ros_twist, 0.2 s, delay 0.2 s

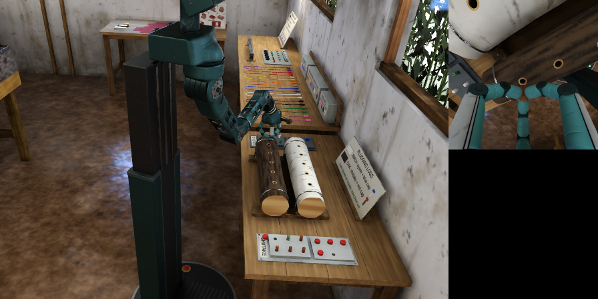R 220 517 167, 0 1 -100, -64 -76 -1, 7, tips 0 -11 136, 10 6 136, -11 6 136. Base. Camera 533 -1090 1063, -27 81 -51, 94 35 5

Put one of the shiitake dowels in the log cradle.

twist: {linear: {x: -0.001, y: 0.002, z: -0.016}, angular: {x: 0.00, y: 0.00, z: 0.00}}
gripper: {position: 0.000}
thumb: {thumb_x: 0.000, thumb_y: 0.000, thumb_z: 0.000}
index: {index_x: 0.000, index_y: 0.000, index_z: 0.000}
middle: {middle_x: 0.000, middle_y: 0.000, middle_z: 0.000}
cmd_vel: {linear: {x: 0.000, y: 0.000}, angular: {z: 0.00}}
